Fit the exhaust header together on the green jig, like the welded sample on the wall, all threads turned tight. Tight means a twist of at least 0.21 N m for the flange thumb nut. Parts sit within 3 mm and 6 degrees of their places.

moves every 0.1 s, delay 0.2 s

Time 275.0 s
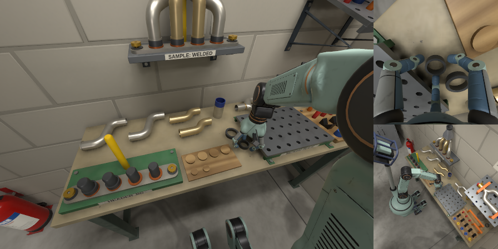C545 R564623341500600500430500571053t500465646i530518647m471517647e550516268 E486545

Rt500504500i496497500m504498500
Rt500504500i496498500m504498500
Rt500504500i496498500m504498500
Rt500504500i496498500m504498500
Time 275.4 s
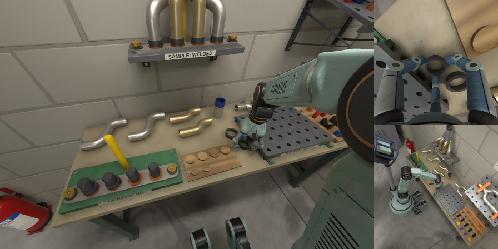C545 R564623341500600500430500571043t500470646i526515647m475514647e550516268 E486545

Rt500500501i499500500m501500500
Rt500506498i492495497m508495497
Rt500512495i484491493m516491493
Rt500517493i479488489m521488489
hold
Rt500513495i483490492m517490492
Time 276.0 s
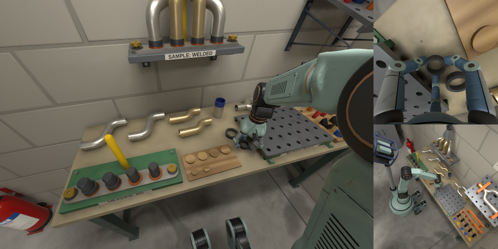C545 R564623341500600500430500571037t500473646i523513646m477513647e550516268 E486545

Rt500510496i486493494m514492494
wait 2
R500495500
R498488499
R490481496500499500500
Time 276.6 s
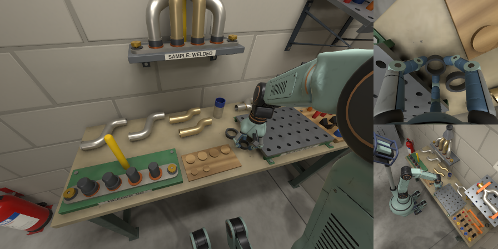C545 R564623341500600500430500571037t500473646i523513646m477513646e550516268 E486545

R479476492500497500500
R466478488500495500500t500513495i484491493m516491493
R456482484499494500500t500514495i482490492m518490492
R453485482499493500500t500516493i481489490m520488490
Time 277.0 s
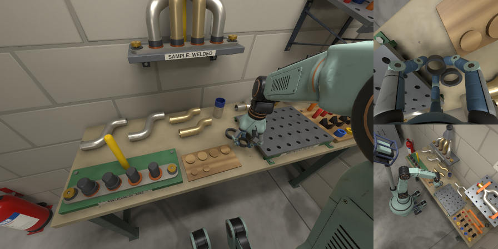C545 R558615339500600501428500569037t500473646i523513646m477513646e548513260 E486545

R452487482500493500500
R451488482500493501500
R451488482499493501500t500515494
R452489482499493501500
